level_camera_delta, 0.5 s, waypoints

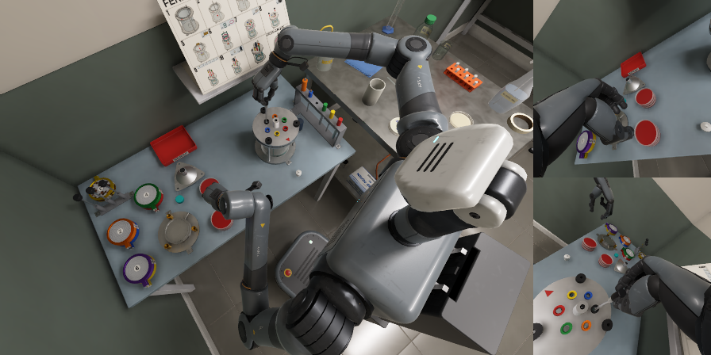R -17 735 642, -2 100 -1, -82 -3 -58, 9, tips 17 33 123, 25 61 125, 6 56 124, -14 43 56. L -165 799 263, -1 100 -1, 79 1 -61, 37, tips 17 -20 124, 26 -73 125, 6 -73 125, -13 -40 66. Base. Camera 1043, -2 92 40, 100 2 0

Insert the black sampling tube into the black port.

R500572500500500501491t502515496i499490497m500495498r500499500 L500500500500500500501t500500500i500500500m500500500r500500500 B500500500
